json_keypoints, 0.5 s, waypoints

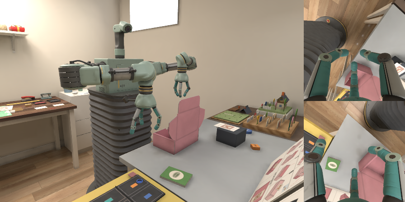R 465 -173 947, -2 -1 -100, -13 99 0, 103, tips 0 -83 147, 41 23 147, -42 24 147. L 301 298 1004, 0 0 -100, 50 87 0, 34, tips 0 25 147, 22 -13 147, -21 -13 146. Base. Camera 1033 -678 1236, -70 67 -22, 69 72 1
{"right": {"points": [467.0, -172.7, 1066.7, 472.9, -234.2, 947.0, 457.3, -112.6, 946.5], "thumb": [0.0, -82.8, 146.7], "index": [40.5, 23.4, 146.6], "middle": [-41.6, 24.4, 147.2]}, "left": {"points": [301.2, 297.8, 1123.9, 314.7, 320.9, 1003.9, 288.0, 274.5, 1003.9], "thumb": [0.0, 24.6, 146.6], "index": [22.0, -12.5, 146.5], "middle": [-20.9, -12.7, 146.1]}, "base": [0.0, 0.0, 0.000]}

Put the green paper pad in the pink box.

{"right": {"points": [603.7, -181.9, 1044.2, 618.7, -241.2, 924.1, 585.6, -122.9, 924.3], "thumb": [0.0, -84.8, 145.5], "index": [40.5, 23.2, 146.3], "middle": [-41.1, 24.0, 146.8]}, "left": {"points": [301.3, 298.2, 1123.6, 314.9, 321.5, 1003.6, 288.2, 275.2, 1003.5], "thumb": [0.0, 24.7, 146.6], "index": [21.9, -12.4, 146.6], "middle": [-21.2, -12.8, 146.2]}, "base": [0.4, 0.0, 0.000]}
